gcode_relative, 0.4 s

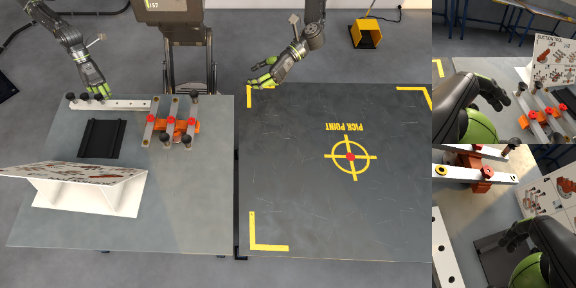R 369 -259 153, 0 -11 -99, 80 60 -7, 55, tips 15 12 124, 24 81 125, 6 82 125, -10 40 66, -21 39 59. L 405 336 294, -13 -81 -57, -99 16 0, 44, tips 15 -17 124, 24 -76 125, 7 -76 125, -10 -40 66, -21 -39 60. Base. Camera 1013 252 965, -45 -4 -89, -4 100 -3

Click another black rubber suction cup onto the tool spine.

T1 G91 G1 X-27.9 Y-59.9 Z-35.4 A5.2 B-0.2 C-2.9 S54.4
T2 G91 G1 X-0.5 Y-0.1 Z0.2 A0.0 B0.0 C0.0 S44.1
